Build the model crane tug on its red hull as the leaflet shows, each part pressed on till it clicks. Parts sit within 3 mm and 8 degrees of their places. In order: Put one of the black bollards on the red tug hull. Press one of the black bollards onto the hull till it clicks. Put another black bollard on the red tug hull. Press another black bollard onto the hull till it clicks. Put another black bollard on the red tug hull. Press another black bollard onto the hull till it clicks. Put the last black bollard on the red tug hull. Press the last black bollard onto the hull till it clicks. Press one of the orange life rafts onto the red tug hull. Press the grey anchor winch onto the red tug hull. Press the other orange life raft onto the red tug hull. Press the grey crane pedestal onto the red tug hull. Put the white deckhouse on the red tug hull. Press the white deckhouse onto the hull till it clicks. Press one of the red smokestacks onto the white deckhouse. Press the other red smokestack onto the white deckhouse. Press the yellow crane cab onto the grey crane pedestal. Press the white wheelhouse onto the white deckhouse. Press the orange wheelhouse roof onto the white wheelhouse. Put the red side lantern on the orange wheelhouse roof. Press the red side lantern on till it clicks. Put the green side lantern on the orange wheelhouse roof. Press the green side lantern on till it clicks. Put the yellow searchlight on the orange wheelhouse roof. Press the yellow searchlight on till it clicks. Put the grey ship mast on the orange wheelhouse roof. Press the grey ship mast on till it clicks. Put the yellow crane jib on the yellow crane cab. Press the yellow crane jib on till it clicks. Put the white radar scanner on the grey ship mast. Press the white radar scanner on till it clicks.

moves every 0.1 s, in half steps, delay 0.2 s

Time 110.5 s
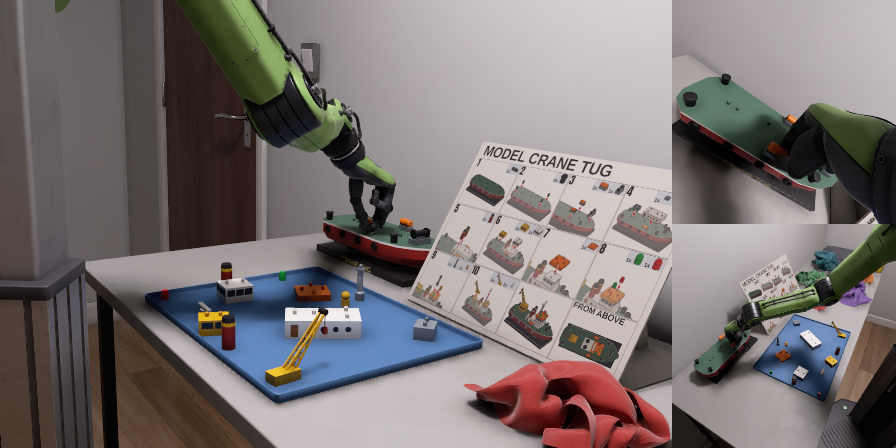C512 R519572596501600500585499553001t516541623i518562626m506552624r490543556e483513510

R502506504
R498504503i498473487
R494504498i493476489m500497498
R495502494500500500500t509518493m499494497
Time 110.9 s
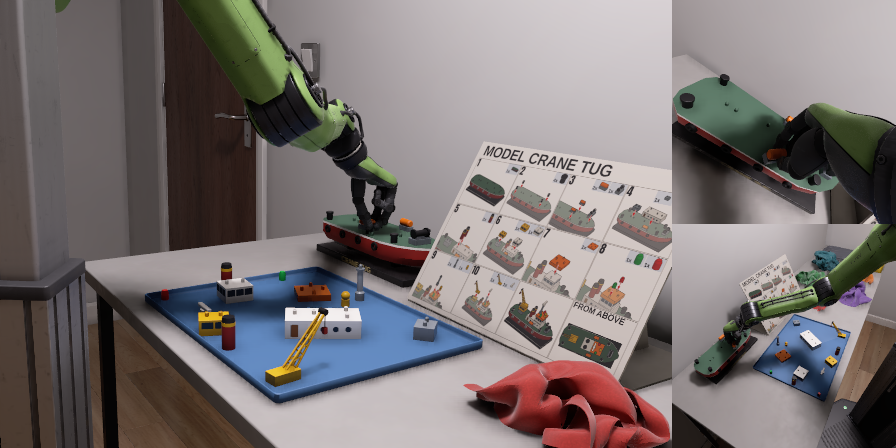C512 R520572597501600500585499553000t511542622i527557625m507555625r490543556e483513511

hold
Rt512518493i495478490
hold
hold
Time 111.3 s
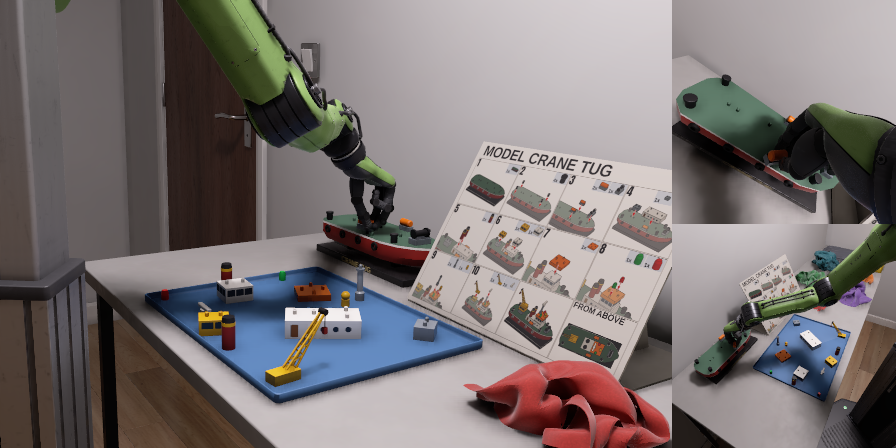C512 R519572596501600501585499553000t510541622i523558626m506554624r490543556e483513510

R498492496498500499500t511520492i493476488m500496498
R498482496
R500482497
Rt513521492i493478490
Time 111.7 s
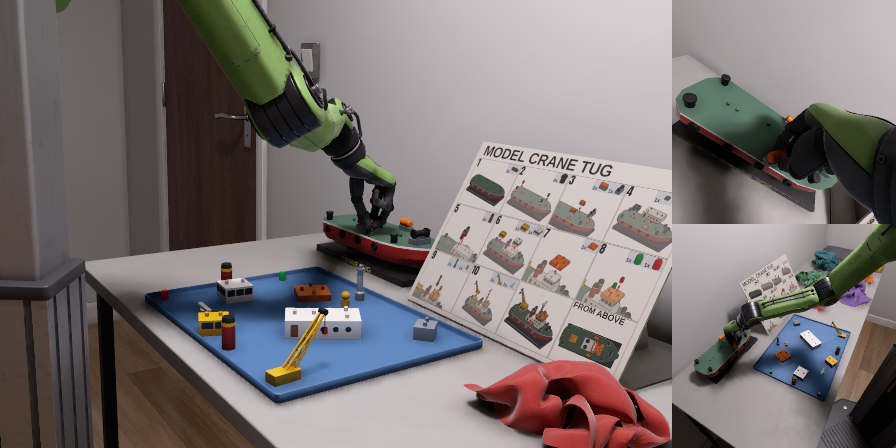C512 R519571596501600500585499553000t510541623i526556625m506554624r490543556e484513510

R500498500500500500500
hold
Rt513521491i492477488
hold
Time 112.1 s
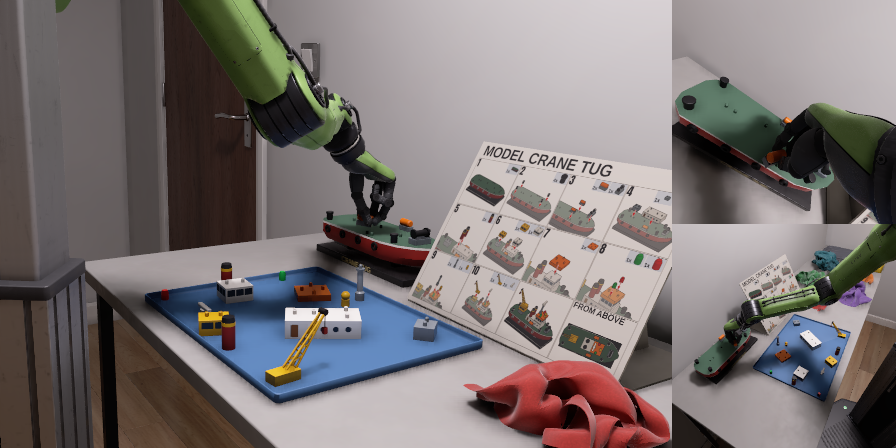C512 R519570595502600500585499553000t511541623i527556626m506554624r490543556e484513509

R499498502
R500498503t515521491i493478489
hold
hold
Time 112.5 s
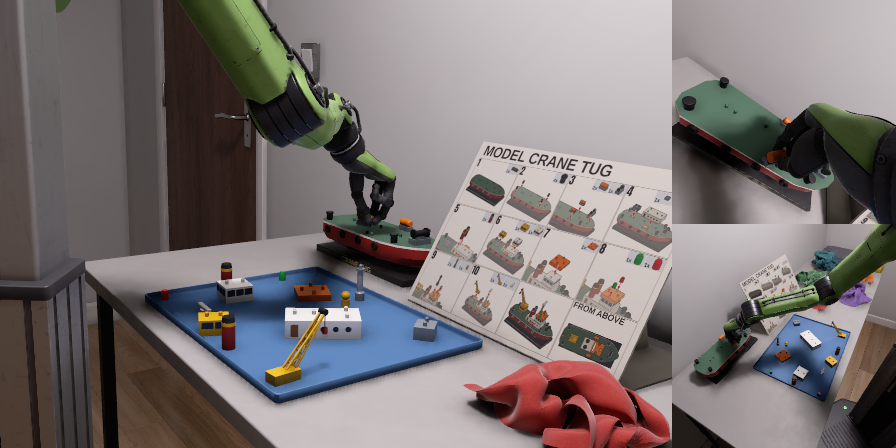C512 R519569596502600500585499553000t511541623i526557626m506553624r490543556e484513510

hold
R500508497
R500518497
R500520497499500502500
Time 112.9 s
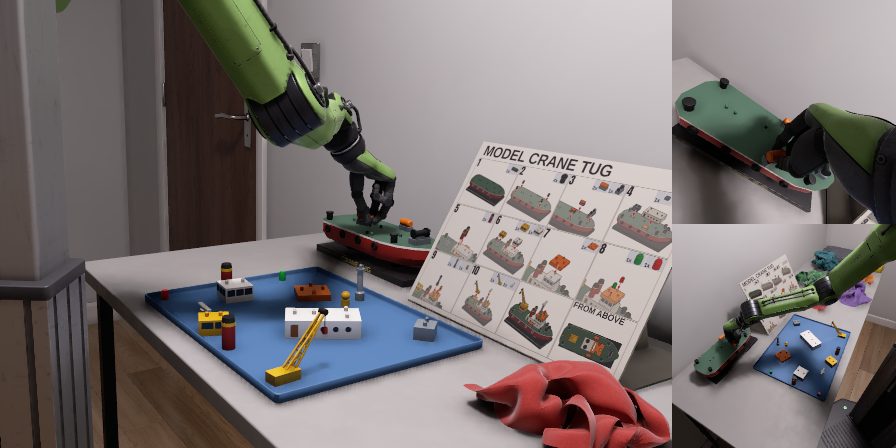C512 R519569596502600500585499553000t512541623i527557626m506553624r490543556e484513510

R498514499t515522490
hold
R498510499500500500500
R500510500
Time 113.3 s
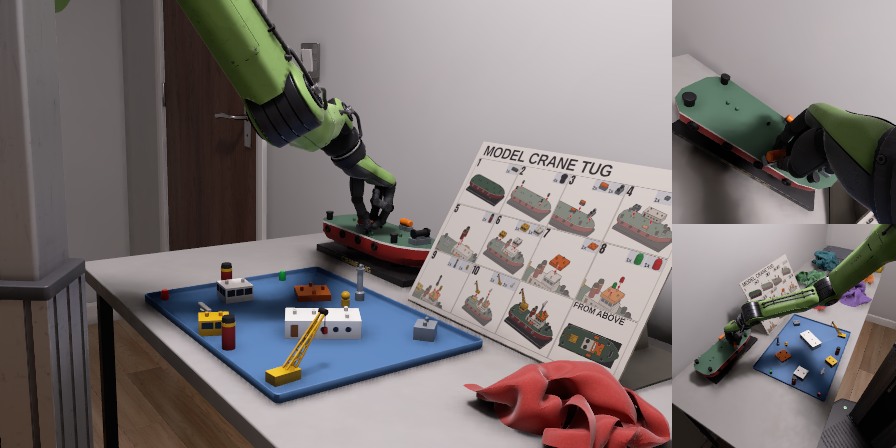C512 R519572596501600500585499553000t512541623i527557626m506553624r490543556e483513510

hold
hold
hold
R500508503
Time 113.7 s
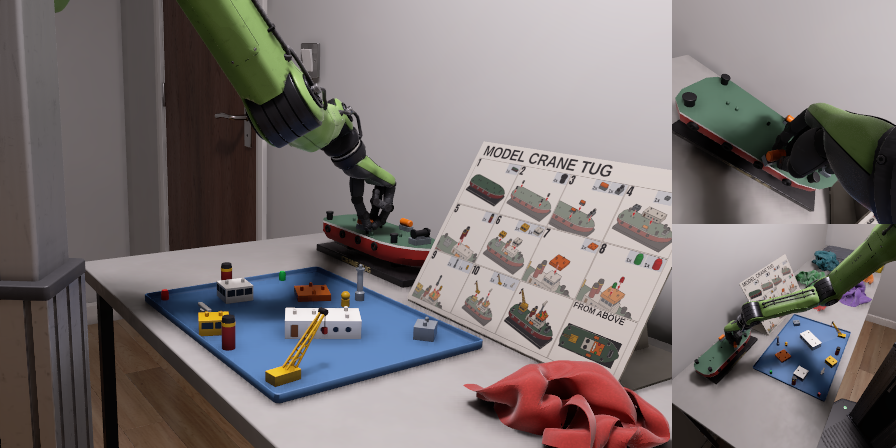C512 R519572596501600500585499553000t512541623i527557626m506553624r490543556e483513510

R499508502499500502500
R497510500t515523489m500498499
R497510498
R496508495
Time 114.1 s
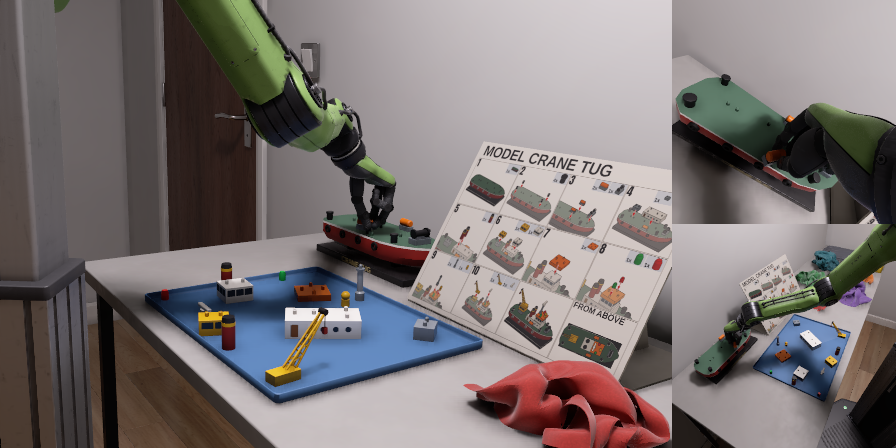C512 R519572596501600500585499553000t512541623i527557626m506552624r490543556e483513510

R499508494
R502510494
R502510497
R504508498
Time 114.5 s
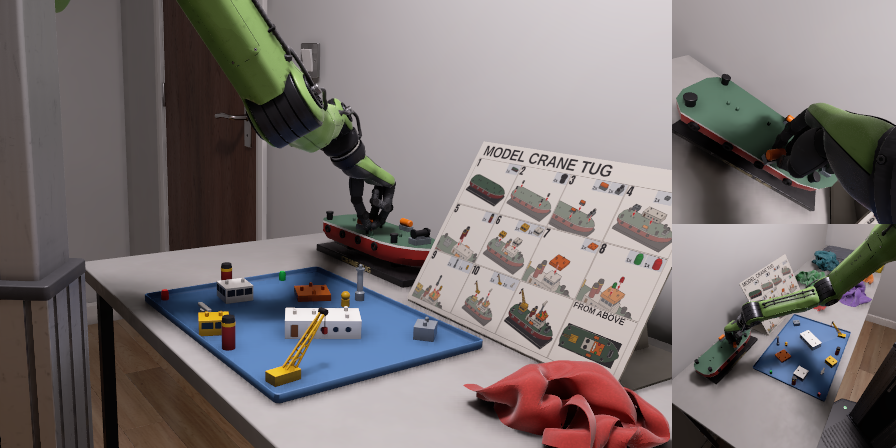C512 R519572596501600501585499553000t513542623i527558626m506553624r490543556e483513510

R503508500
R502508501
R499506502
R499502502m500499500
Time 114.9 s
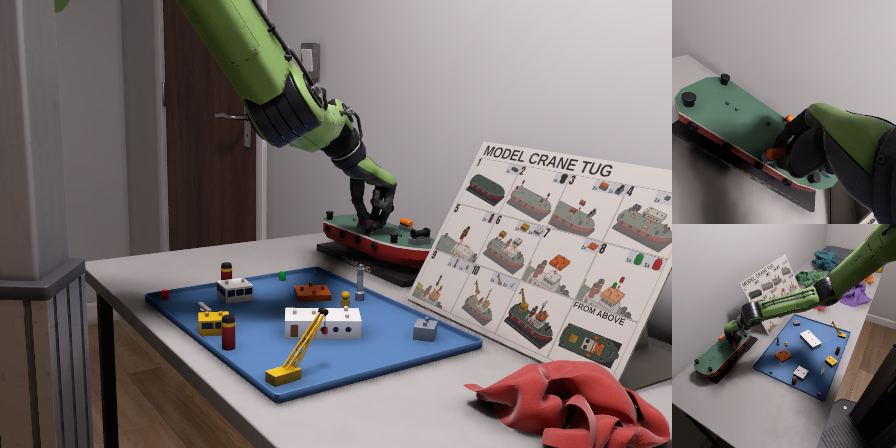C512 R520572596501600500585499553000t513542623i527558626m506552623r490543556e483513510

R498500499t514520490m500493495
R500500497
R500500497
hold
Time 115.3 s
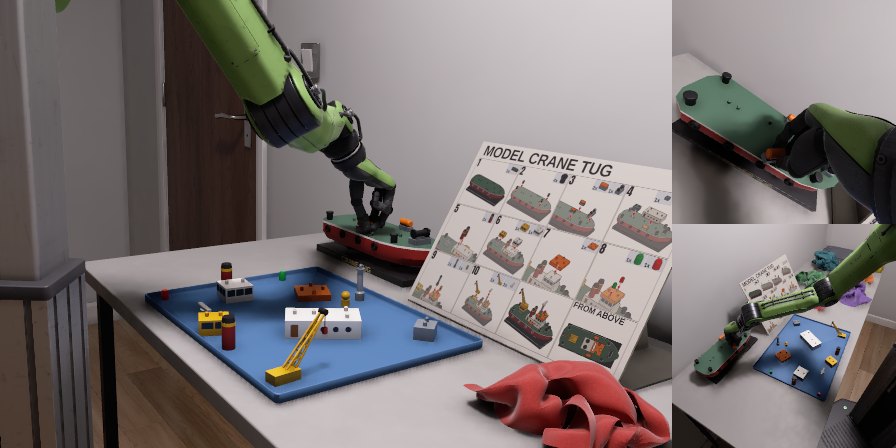C512 R519573596500600500585500553000t514541623i527558626m506550622r490543556e483513511

Rt511522490m499498499
hold
hold
R500506497
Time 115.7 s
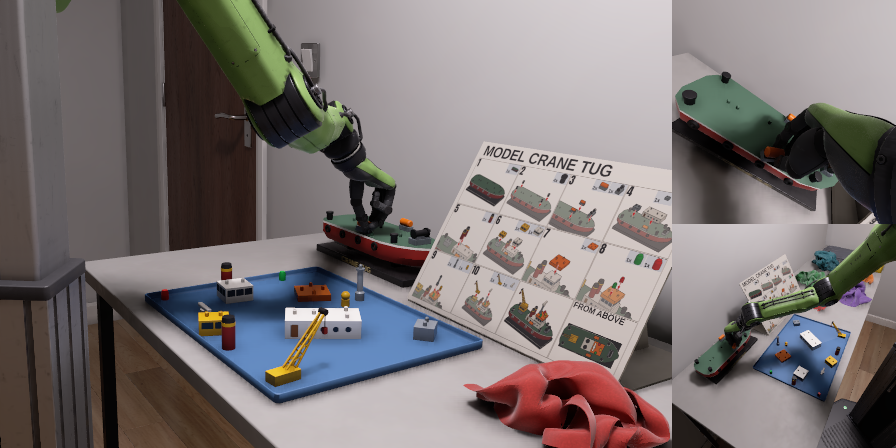C512 R519573596500600500585500553000t516540623i527558626m506547620r490543556e483513510

R501514496
R502520494
R506524492
R507530490
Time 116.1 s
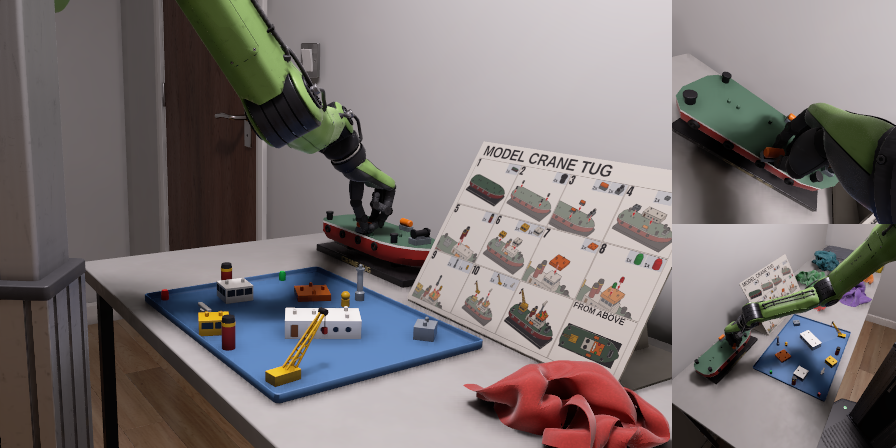C512 R519573596500600501585499553000t516540623i527558626m505547620r490543556e483513510

R507532490
R507532490496500502500t502526488i494483493
R509532491
R507530490
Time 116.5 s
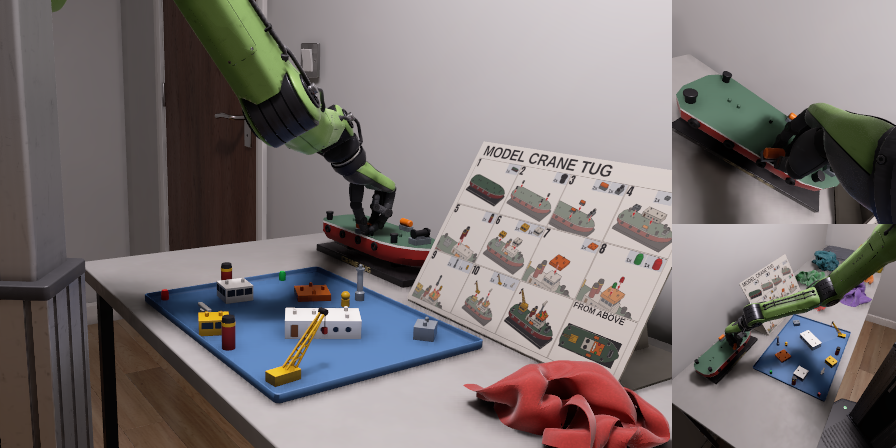C512 R519574596500600502585498553000t516538624i527558626m505546620r490543556e483513510

R504528488
R502514494
R500500500494502501500
R502498501
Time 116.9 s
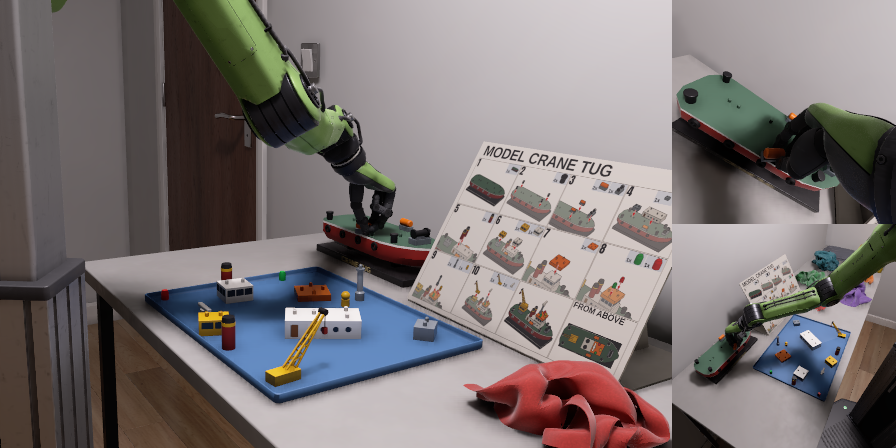C512 R519574596500600502585499553000t514540623i527559626m505547620r490543556e483513510

hold
hold
hold
R502510497
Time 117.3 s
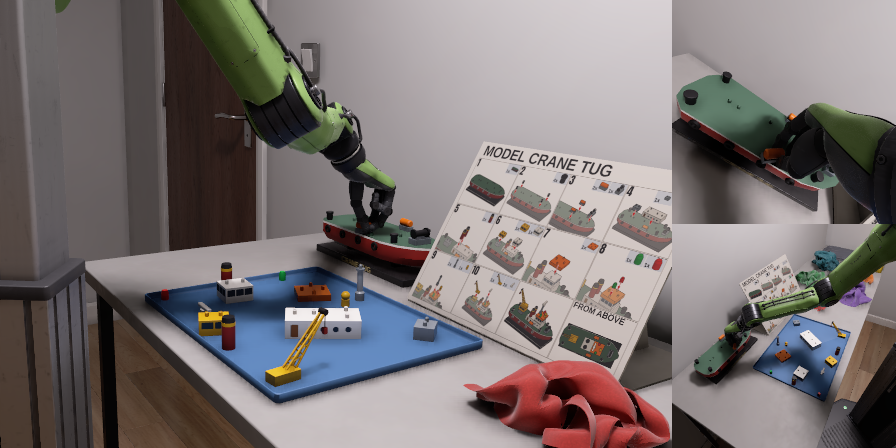C512 R519573596500600501585499553000t514541623i527559626m505548620r490543556e483513510

R503516495
R505522493499500502500
R506526492
R507532490
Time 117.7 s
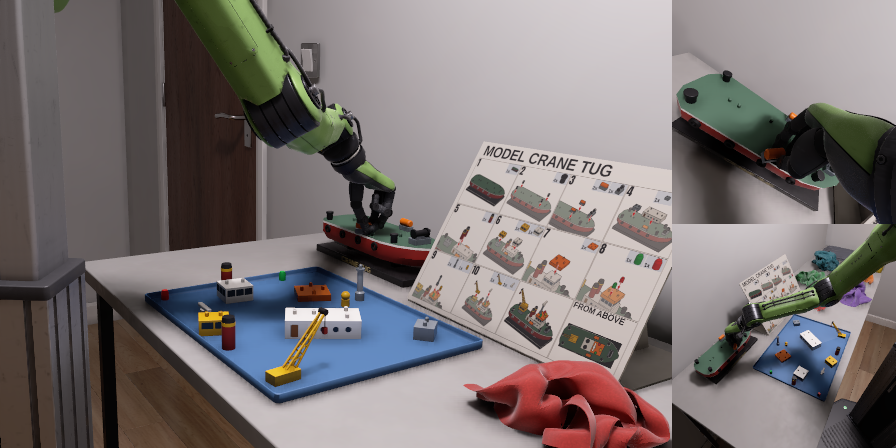C512 R519574596500600501585499553000t513541623i528558626m505548620r490543556e483513510

R508538489496500502500
R510538490
hold
R509538491
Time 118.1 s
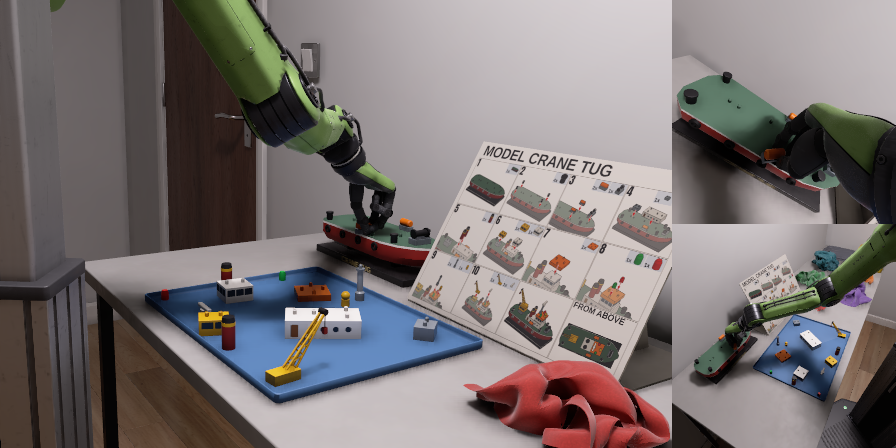C512 R519574596500600503584498553000t513541623i527558626m505548620r490543556e483513510

hold
R506538492
R504538491
R504538488
R505538486
hold
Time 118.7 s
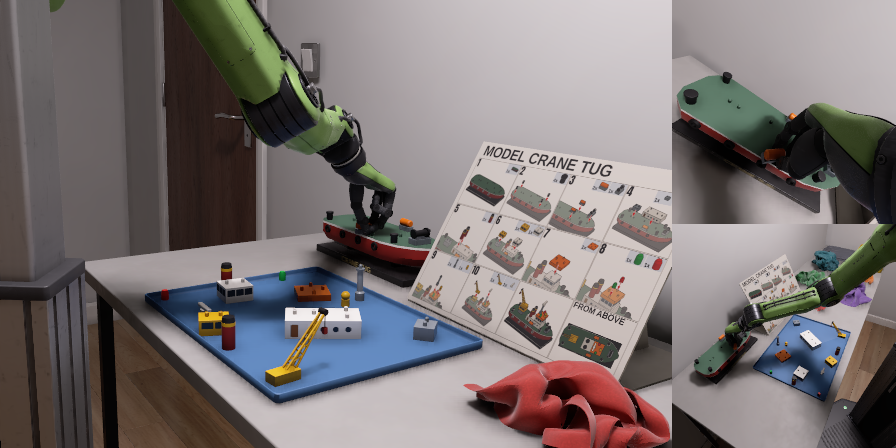C512 R519574596500600503584498554000t513540623i527558626m505547619r490543556e483513510

R508538486
R509538487
hold
R510538490
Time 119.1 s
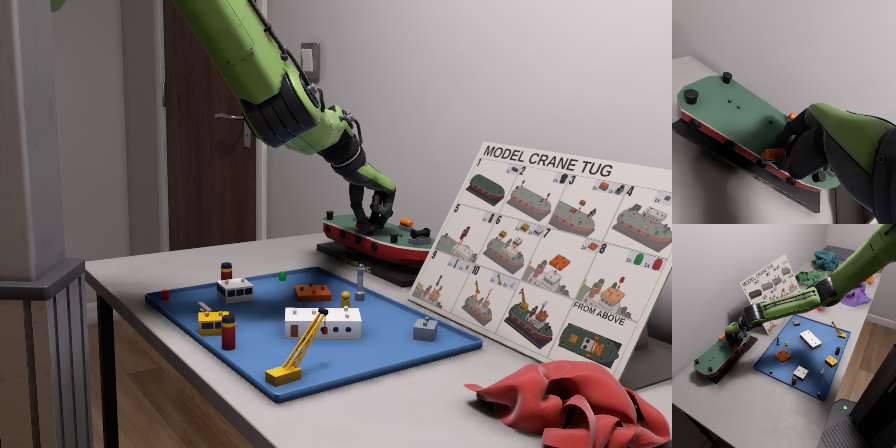C512 R519574596501600503584498554000t513540623i527558626m505547619r490543556e483513510

R509534491
R503520495
R501506498
R500504500494500501500
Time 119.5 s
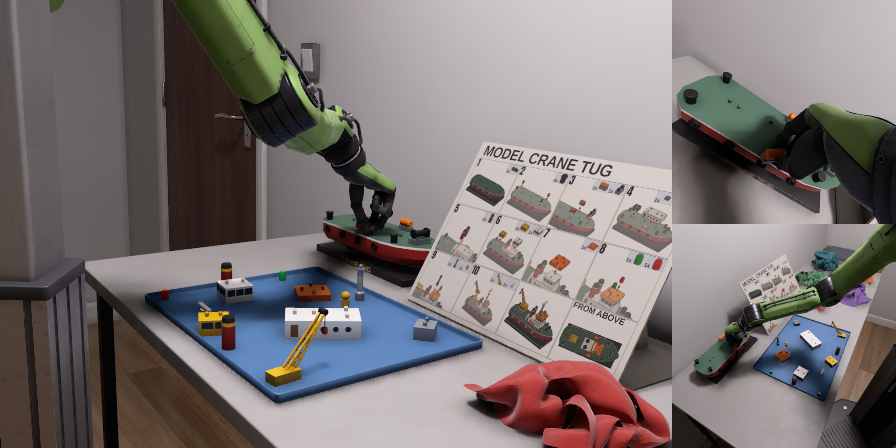C512 R519574596501600503585498553000t513540623i527558626m505547620r490543556e483513510

hold
hold
hold
R502502501500500500500
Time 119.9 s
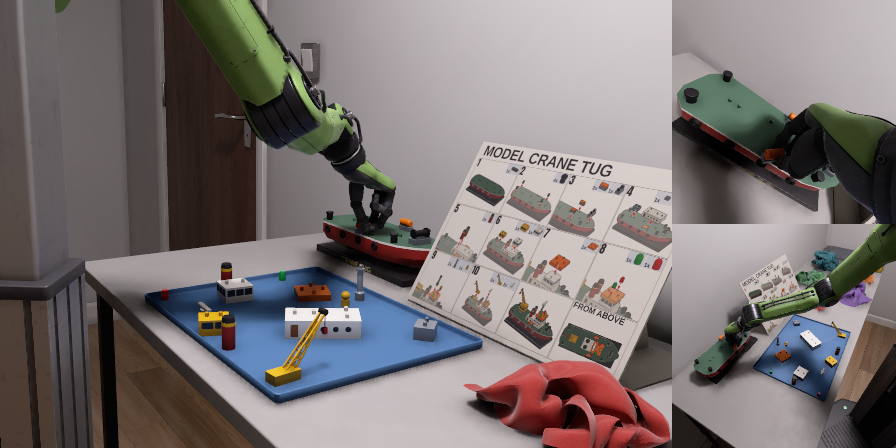C512 R519574596500600500585500553000t513541623i528558626m505548620r490543556e483513510

hold
hold
hold
Rt505519492i494485494
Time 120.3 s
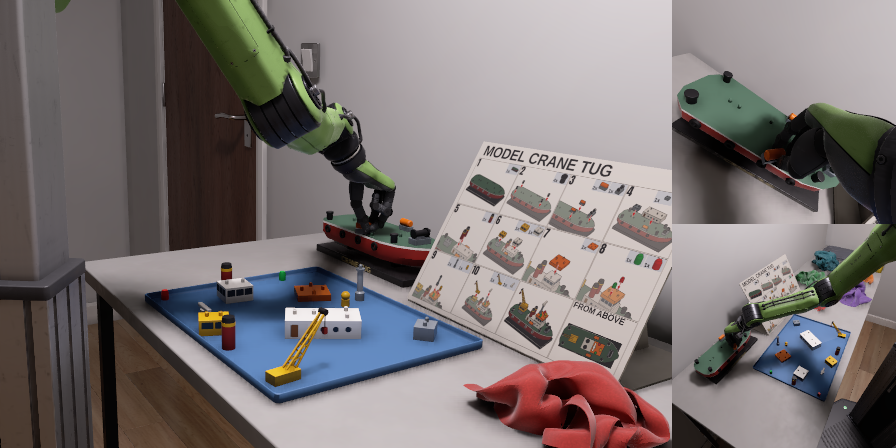C512 R519574596500600501585500553000t513541623i528558626m505549621r490543556e483513510

Rt502508497i497494498m500499499
Rt500499500i500501500m500501500
Rt500498500i501502500m500502500
R500502500t500497500i501502500m500504501
Rt500497500i500503500m500505501
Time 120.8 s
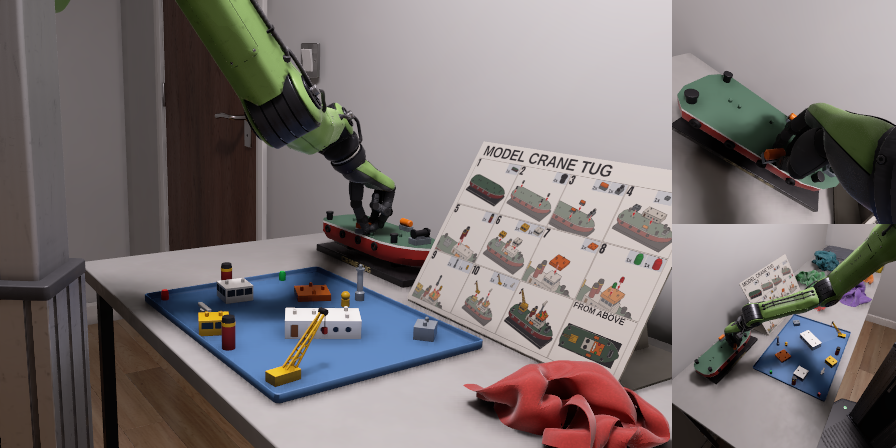C512 R519574596500600500585500553000t513540623i527560626m505549620r490543556e483513510

Rt501493500i499506499m500510503r500498504
Rt502493501i497505499m501513504r500497506
Rt502494501i497502499m501515505r500497507
Ri497499500m501509503r500499506
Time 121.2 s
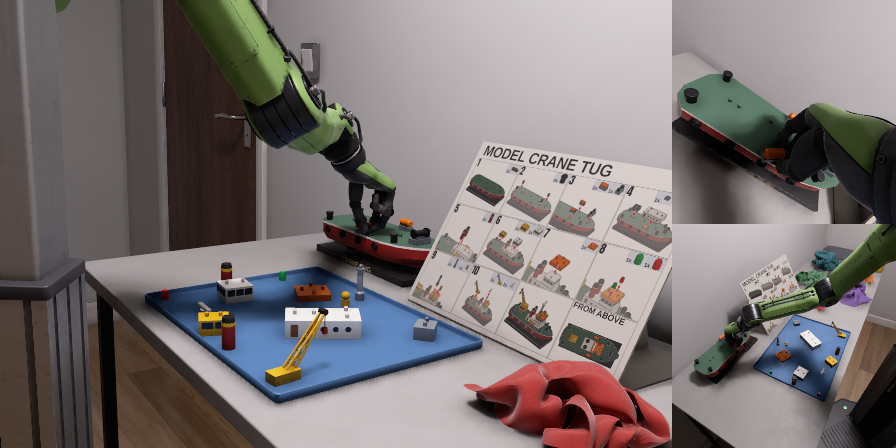C512 R519574596500600500585500553010t513534623i527564626m505554621r490542558e483513510

Rm500502501r500500504
R500496500m500498500
R502492501r500500501
Rr500500501
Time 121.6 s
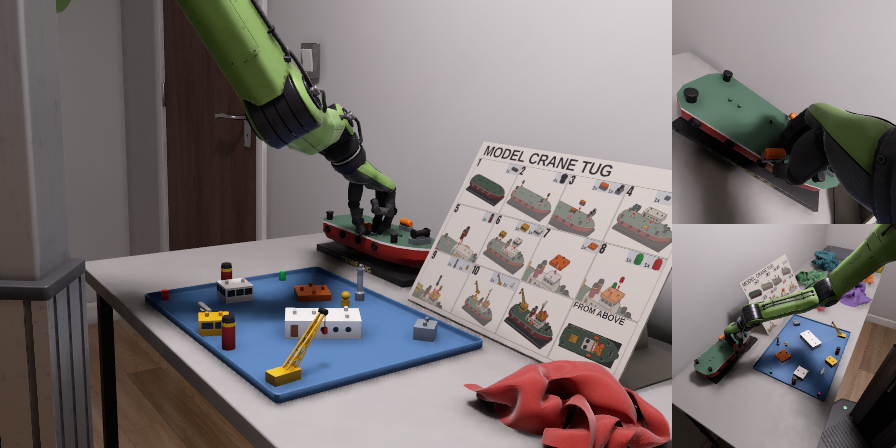C512 R519574596500600500585500553020t515530624i524565625m506566625r490540564e483513510

hold
hold
hold
hold
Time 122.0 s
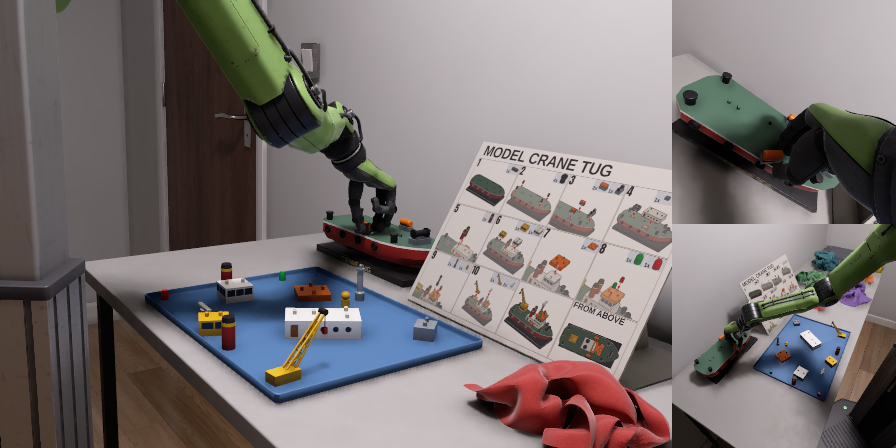C512 R519573596500600500585499553019t515530624i524564625m506564625r490540566e483513510

R500500497
hold
R501500498
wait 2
Rt500501500i500497500m500498500
Rt500504500i500495500m500496500
Ri500495500m500496500
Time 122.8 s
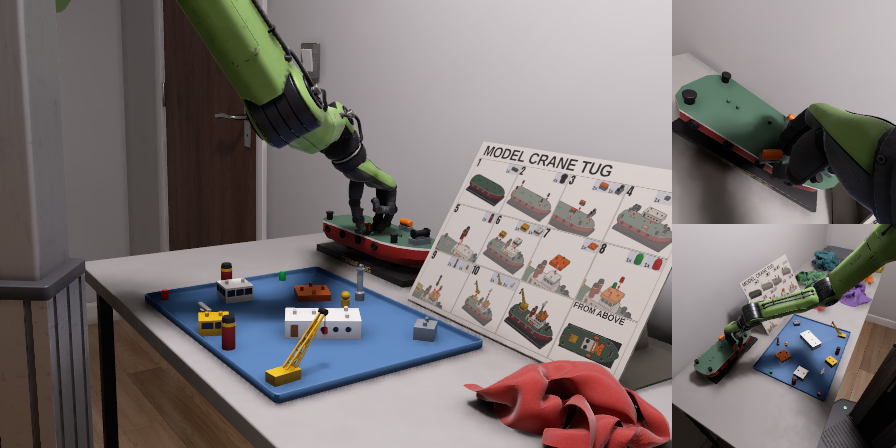C512 R520573596501600500585499553019t515530624i524564625m506564625r490540566e483513510

Ri500494500m500496500
Rt500503500i500499499m500496500
Rt500503500i500500499m500496500
Rt500503500m500495500
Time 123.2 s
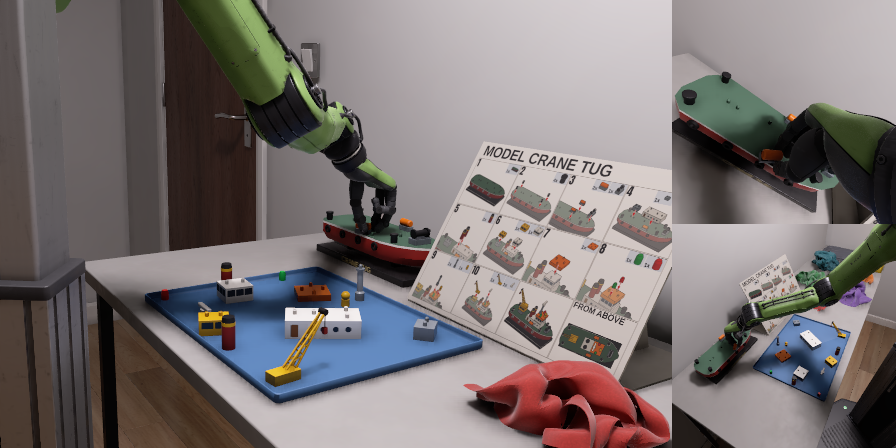C512 R520573596501600500585499553011t515533624i524559626m506559625r490540566e483513510

Rt500499500m500495500
Ri499500500m500495500
Rt500503500i499499500m500499500
Rt501513496i499495498m500497497r500500498
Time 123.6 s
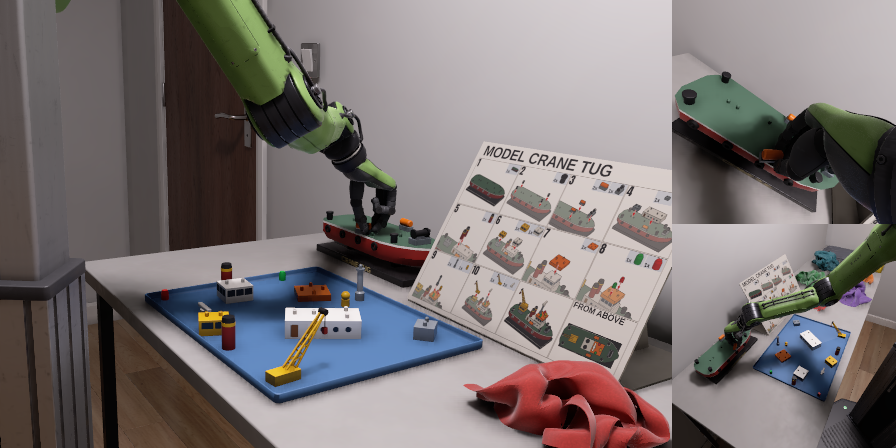C512 R520573596501600500585499553008t515534624i524561625m506553625r490540566e483513510

Rt501508498i500497499m500499498r500500497
Rt501507498i499495499m500498499
Ri499494498r500500498
Rt502507498i499493498m499497499r500501498
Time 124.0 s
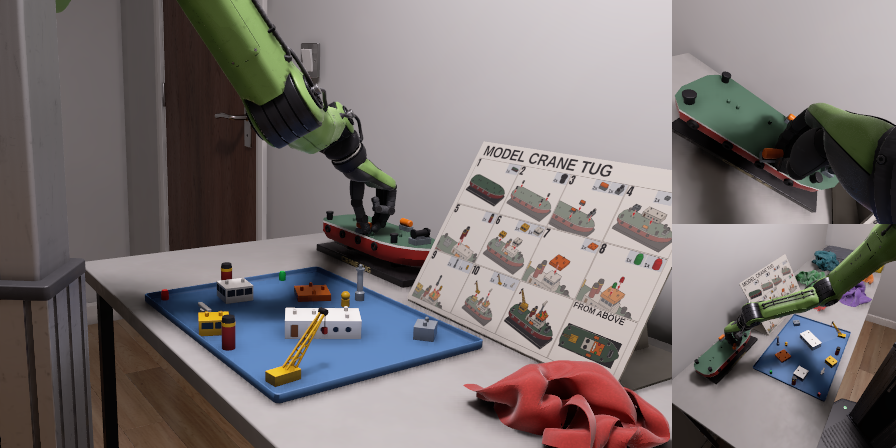C512 R520573596501600500585499553003t514538623i524561625m506552624r490540563e483513510

Rt502509498i499492498
Rt503510497m500496498r500501498
Rt503511496i498491497m500496498
R498496499t503512496i498490497m500495498
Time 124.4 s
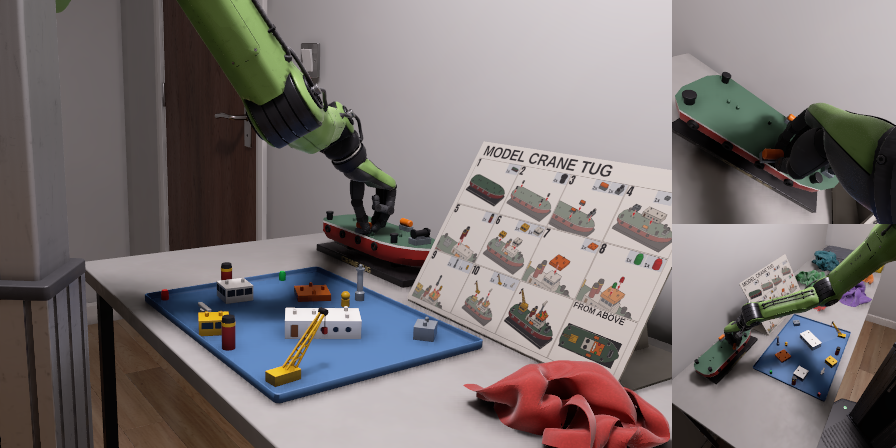C512 R520573596501600500585499553002t514539624i524560625m506552624r490541562e483513510

R498490499498502499500t503513495i498489496m499494498r500500499
R498482499
R500478500t504515495i497487496m500496498r500500499
R500484500501500498500t504516494m500496497r500500499
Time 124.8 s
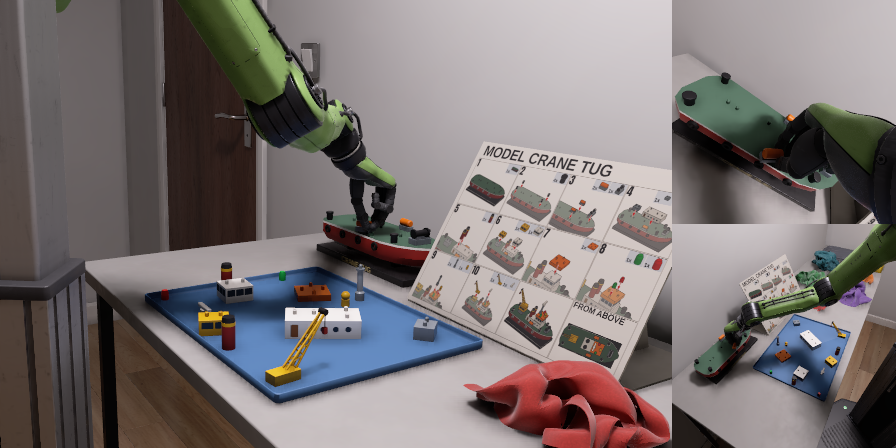C512 R519571596501600500585499553000t514539623i524560626m506548623r490542560e483513510

Rt505517493i497487495m500495497
Rt505519492i498485494m499495497r500501499
hold
Rt505521492i497484494m499494497r500501498
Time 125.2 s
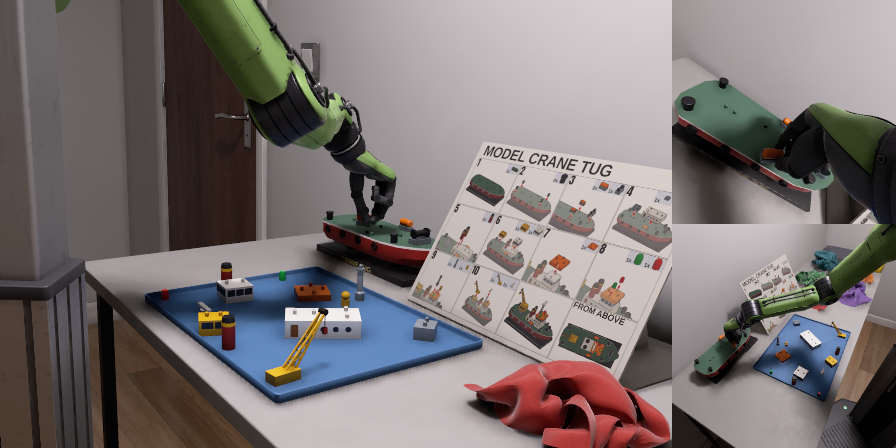C512 R520569596502600500585499553000t514540623i524560626m506548623r490542559e484513509

hold
R498502499t506522490i496483493m500493496
R500510500t506523490i496482493m500493496
R499516502499498502500t506524489m500492496r500500499
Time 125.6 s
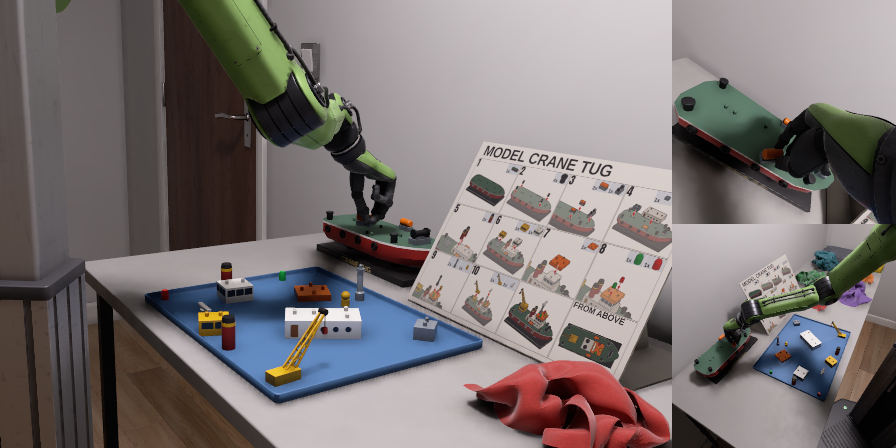C512 R519569596502600500585498553000t514540624i524560626m505547623r490543557e484513509

R499516502
R498512499i497480492
hold
hold
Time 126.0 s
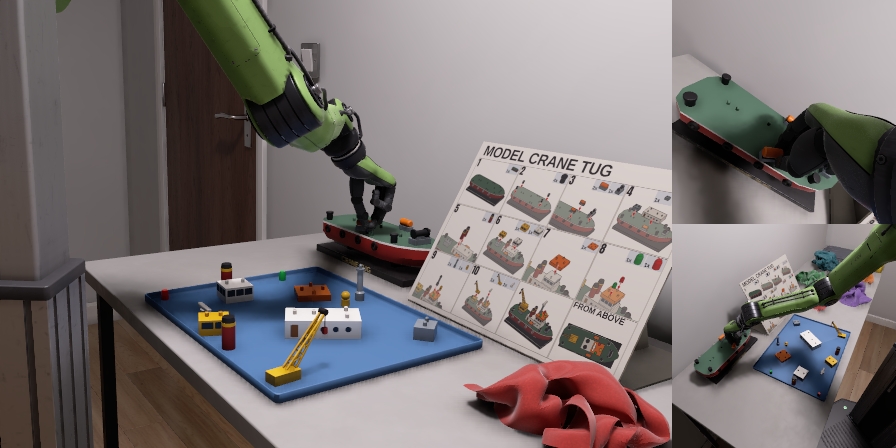C512 R519572596501600500585499553000t515540624i524561626m507547623r490543556e483513510

Rt505526488m498492495
hold
hold
R501506498t507524489i493480491
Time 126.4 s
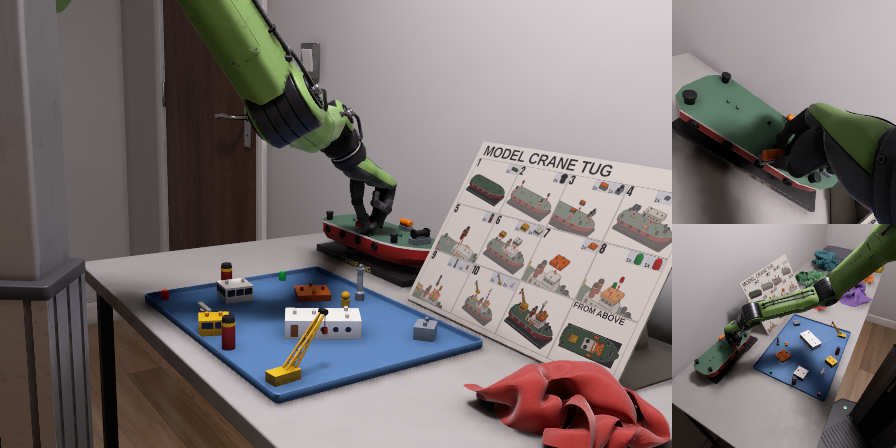C512 R519573596501600500585499553000t514541623i528559626m503545622r490543556e483513510

R502514497
R502518497500500500500
R502522494499500502500t509524489i491481492m502494497
R505528493499500502500
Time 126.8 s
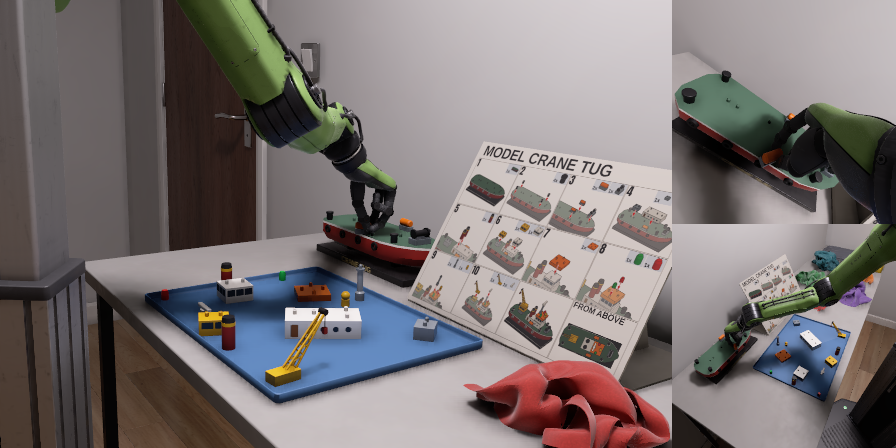C512 R520574596501600500584499554000t514541623i529557625m503545622r490543556e483513510

R506534492t510524489i491480491
R506534492t505526488i493484494
R506532495
R505532493
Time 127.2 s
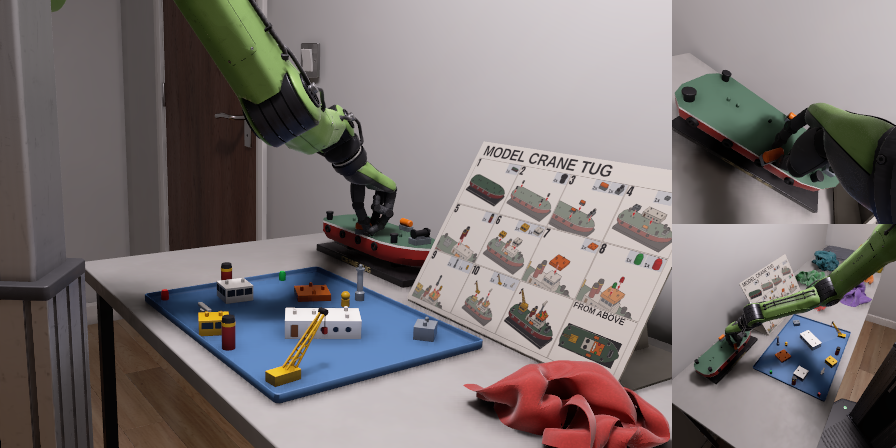C512 R520574595501600502584498554000t514542623i530558625m504542621r490543556e483513510

R505530493
R501514498
R500498503494502501500
R502496504
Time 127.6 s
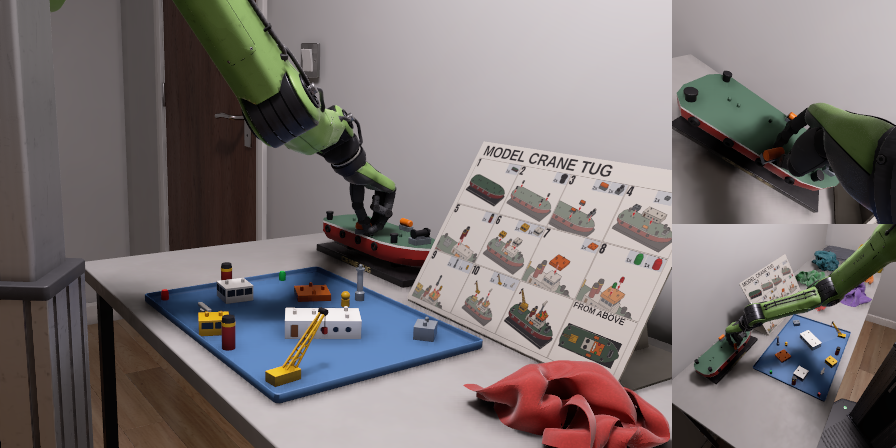C512 R519574595501600502584498554000t513543623i526561626m503544622r490543556e483513510

hold
R500498503
hold
R503502502t504522489
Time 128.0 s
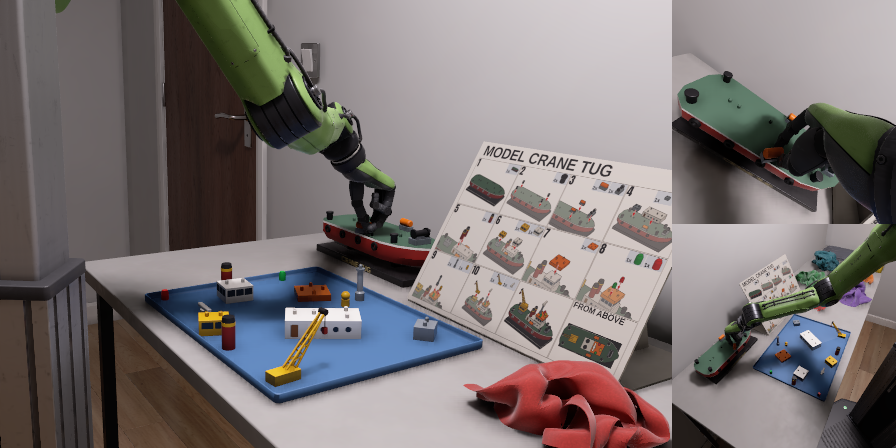C512 R519573596501600500584499554000t514544623i525562627m504543621r490543556e483513510

R503508500
R504516498
R505524496499500502500
R508528496
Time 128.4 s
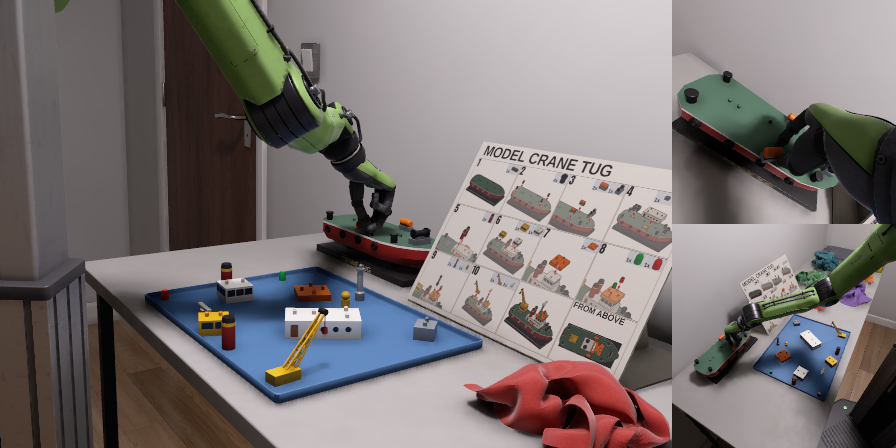C512 R519573596501600501584499554000t514544623i525562627m504543621r490543556e483513510

R509534494
R510540493
R510540493
hold
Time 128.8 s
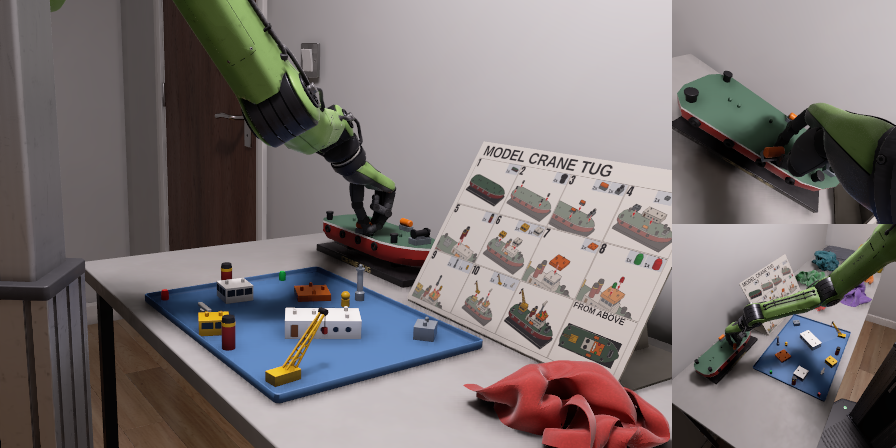C512 R519574595501600502584498554000t514543623i525562626m504542621r490543556e483513510

R509540494
R508540496
R506540495
R505540493
R506540492
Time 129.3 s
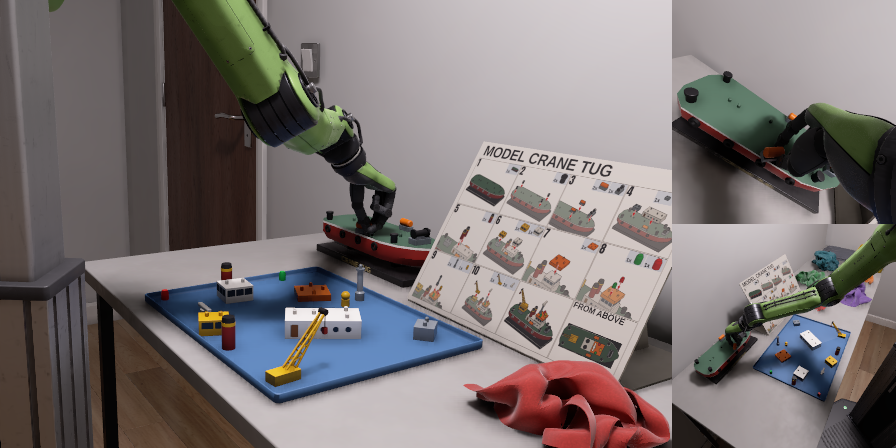C512 R519574595501600503584498554000t514542623i525561626m504542620r490543556e483513510

R505540489
R507540490
R508540489
R510540490
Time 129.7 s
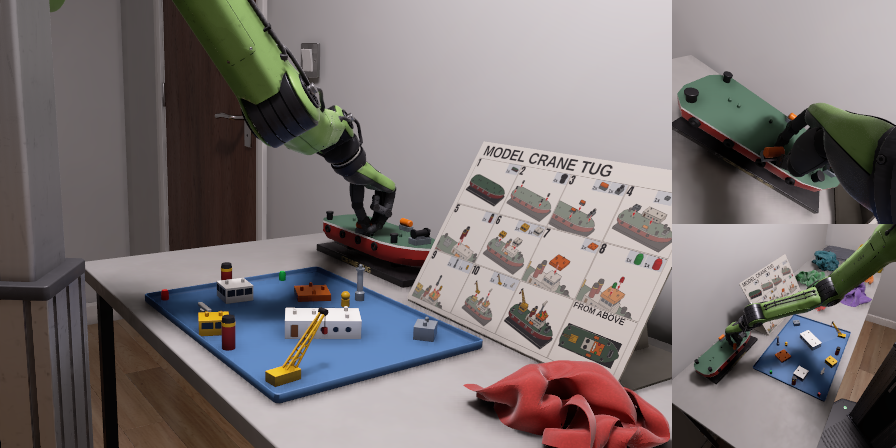C512 R519574595501600503584498554000t514542623i525562626m504542620r490543556e483513510

R511540491
R510540493
R508536496
R506520499
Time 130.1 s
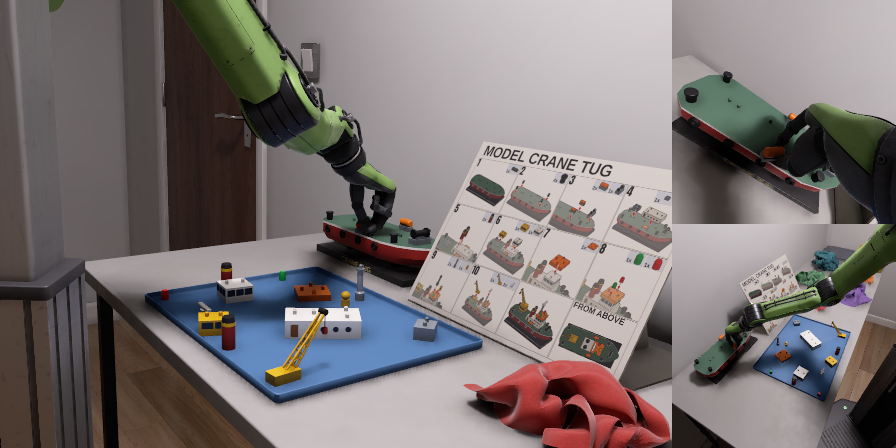C512 R519574595501600503584497554000t514542623i525561626m504542620r490543556e483513510

R500506503
R500502503
hold
hold
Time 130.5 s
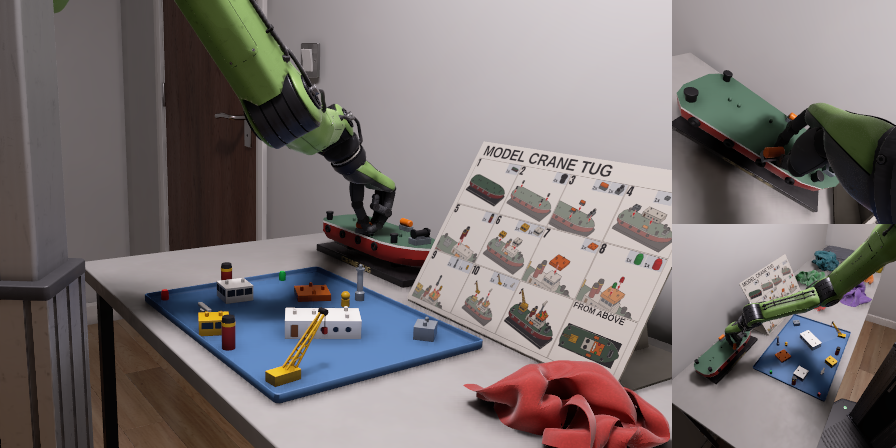C512 R519574596501600501584499554000t513543623i525562626m504542621r490543556e483513510

hold
R502502501500500500500
hold
hold
